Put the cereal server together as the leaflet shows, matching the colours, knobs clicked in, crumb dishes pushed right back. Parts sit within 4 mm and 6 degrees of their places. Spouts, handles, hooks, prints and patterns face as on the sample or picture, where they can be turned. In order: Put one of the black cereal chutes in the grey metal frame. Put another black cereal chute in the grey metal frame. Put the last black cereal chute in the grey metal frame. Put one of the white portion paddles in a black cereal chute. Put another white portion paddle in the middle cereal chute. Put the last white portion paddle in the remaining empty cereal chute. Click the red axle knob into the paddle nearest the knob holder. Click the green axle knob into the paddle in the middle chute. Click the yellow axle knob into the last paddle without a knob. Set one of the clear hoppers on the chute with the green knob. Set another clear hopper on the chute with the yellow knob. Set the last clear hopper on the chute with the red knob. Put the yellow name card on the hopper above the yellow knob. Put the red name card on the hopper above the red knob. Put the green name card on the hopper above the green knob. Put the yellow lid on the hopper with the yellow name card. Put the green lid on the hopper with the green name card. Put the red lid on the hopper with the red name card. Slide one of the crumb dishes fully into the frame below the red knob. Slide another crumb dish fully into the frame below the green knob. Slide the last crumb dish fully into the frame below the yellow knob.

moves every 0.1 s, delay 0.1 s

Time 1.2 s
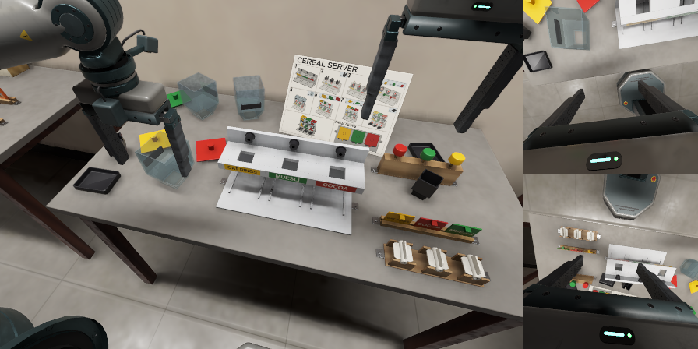C549 R559560331500600500403500524128e631514291 L446592337500600499597500476128e365540320

hold
hold
R500500500
hold
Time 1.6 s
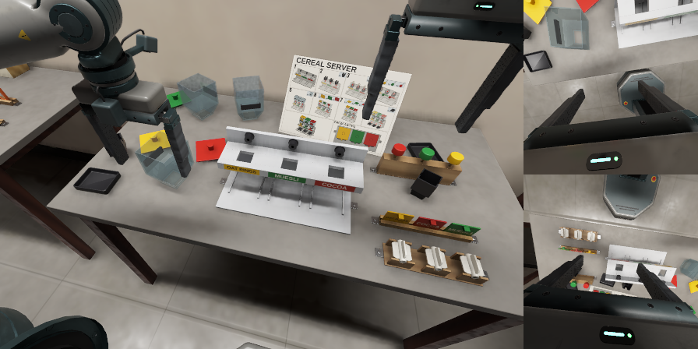C549 R559560332500600500403500524128e630514291 L446591337500600500597500476128e364540321

hold
hold
L500499500500499500500
L493503507500493500500
L483508517500485501500
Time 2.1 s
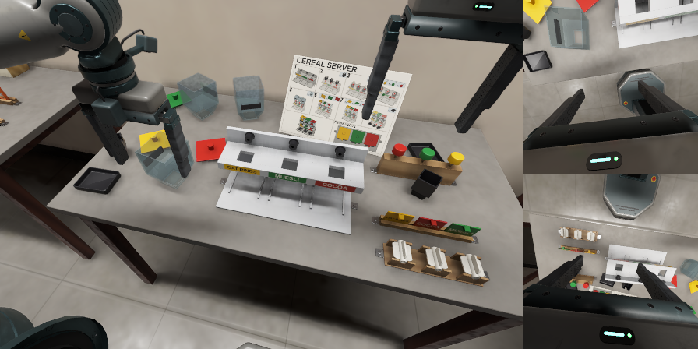C549 R559560332500600500403500524128e630514291 L446592337500600500597500476128e364540320

L470515530500474502500
L460520541500464502500
L453524548500458503500
L449526552500455503460
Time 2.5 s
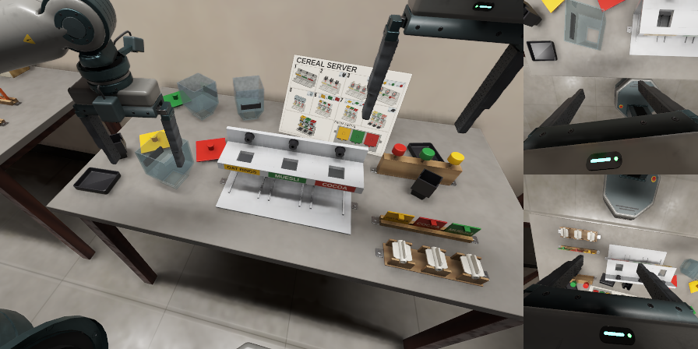C549 R559560332500600500403500524128e630514291 L436597347499600499600501506128e359544315

L447527554501453504460e492508490
L447527554502453504468
L447527554502453504500
L446526554503453504500
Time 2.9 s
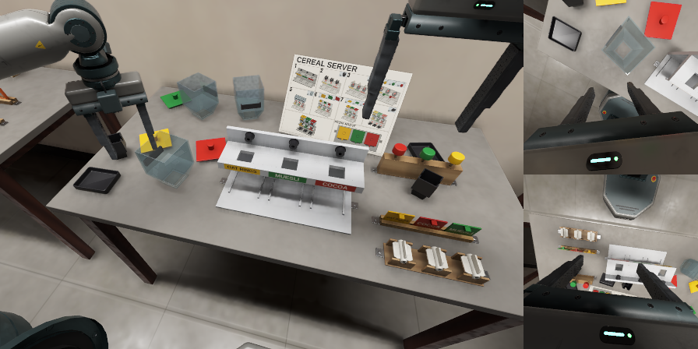C549 R559559332500600500403500524128e630514291 L420605365496600497584505554078e357546312

L446527555503453504500
L447527555503453505500
L447527555503453505500
L448527555504453505500
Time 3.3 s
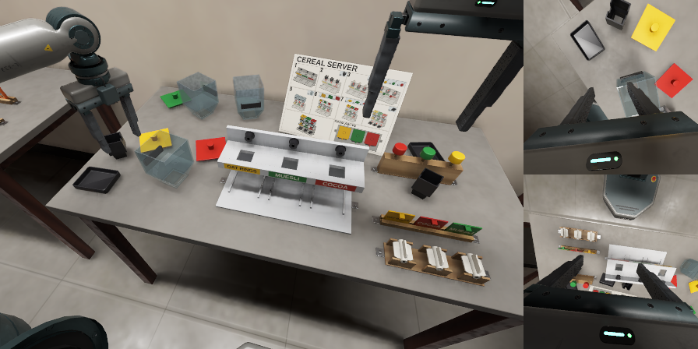C549 R559559332500600500403500524128e630514291 L403614382494600496546506589078e359549315

L447526555504453505500
L448526554504453505500
L449525553505454505500e532507534
L454524549505458505500
